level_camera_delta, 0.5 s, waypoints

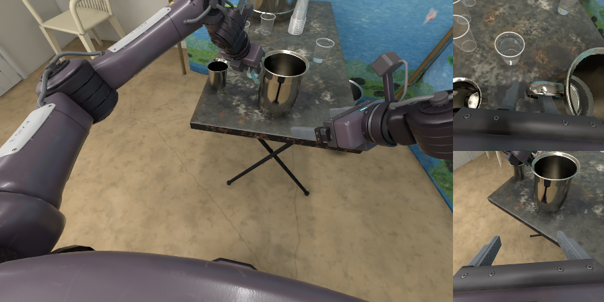R 192 324 304, -36 67 65, 87 0 49, 100. L 80 382 593, 39 78 49, 83 -7 -55, 32. Camera 490, 0 82 58, 100 0 0

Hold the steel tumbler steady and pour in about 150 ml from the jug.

R500500500 L500500500500500500468
